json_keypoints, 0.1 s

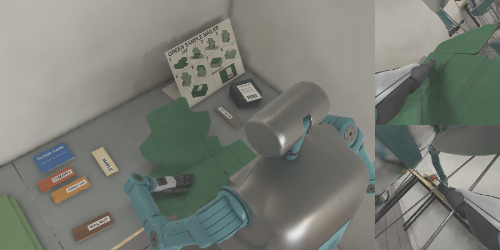R 154 -93 739, 43 48 -76, 50 57 65, 29, tips 56 104 75, 27 143 97, 4 153 102. L 429 116 798, 6 -28 -96, 24 94 -26, 28, tips 55 -104 74, 27 -141 100, 4 -153 102. Base. Camera -261 593 2181, 51 -41 -75, -62 -79 1
{"right": {"points": [102.4, -151.6, 830.1, 142.0, -107.6, 722.8, 166.7, -79.4, 754.9], "thumb": [55.8, 103.8, 74.5], "index": [26.9, 143.4, 96.9], "middle": [4.0, 153.0, 101.9]}, "left": {"points": [421.1, 149.3, 912.8, 434.5, 138.4, 791.6, 422.8, 93.1, 804.1], "thumb": [55.2, -103.7, 74.2], "index": [26.6, -141.2, 99.9], "middle": [4.1, -153.0, 101.7]}, "base": [0.0, 0.0, 0.000]}

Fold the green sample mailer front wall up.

{"right": {"points": [110.7, -143.8, 800.0, 154.4, -93.2, 697.4, 177.0, -66.8, 731.7], "thumb": [55.3, 104.0, 74.3], "index": [26.8, 143.5, 96.8], "middle": [4.0, 152.8, 102.1]}, "left": {"points": [417.6, 139.0, 893.0, 433.7, 126.5, 772.2, 420.2, 81.5, 784.9], "thumb": [54.8, -103.9, 74.3], "index": [26.7, -143.8, 96.4], "middle": [4.1, -153.1, 101.7]}, "base": [0.1, 0.0, 0.000]}
